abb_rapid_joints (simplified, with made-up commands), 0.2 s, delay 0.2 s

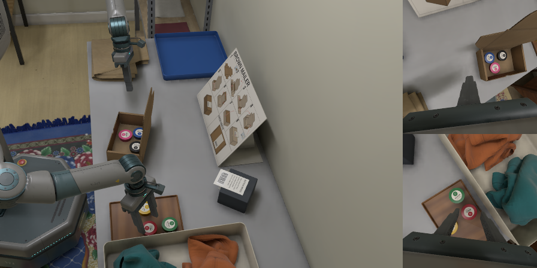R joints 58 44 -74 79 57 -72 62, 702 -379 843, 20 -10 -97, -42 -91 0, 64. L joints 70 52 -96 121 62 -60 73, 522 193 911, 18 -26 -95, -2 -97 26, 0. Torso joints 821. Base. Camera 837 -1083 2092, 0 67 -74, 99 9 9
T_ROB_R: MoveAbsJ [58.0,43.6,-74.0,78.8,57.0,-72.4,61.6], v10, fine, tool0;
T_ROB_R: g_MoveTo 64.5;
T_ROB_L: MoveAbsJ [70.3,52.4,-96.1,120.6,62.5,-60.5,73.2], v10, fine, tool0;
T_ROB_L: g_MoveTo 0.0;
Set_torso [821.0];
Set_base [0.0,0.0,0.0];

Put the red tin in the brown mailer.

T_ROB_R: MoveAbsJ [56.0,41.3,-74.0,73.6,55.9,-68.9,59.7], v150, fine, tool0;
T_ROB_L: MoveAbsJ [70.3,52.4,-96.1,120.7,62.4,-60.5,73.2], v10, fine, tool0;
Set_base [0.0,0.1,0.0];
